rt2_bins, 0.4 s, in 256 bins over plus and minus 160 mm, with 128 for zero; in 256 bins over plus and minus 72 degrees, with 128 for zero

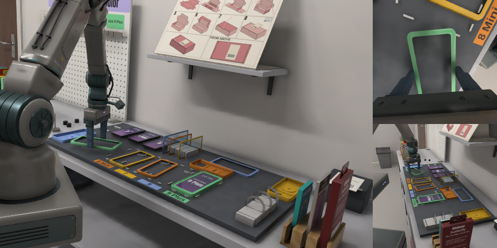R 327 376 811, 0 0 -100, -67 -74 0, 84. Base. Camera 16 -801 1223, 48 84 -26, 88 -47 9

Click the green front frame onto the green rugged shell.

0 164 62 132 128 128 154 66 128 128 128
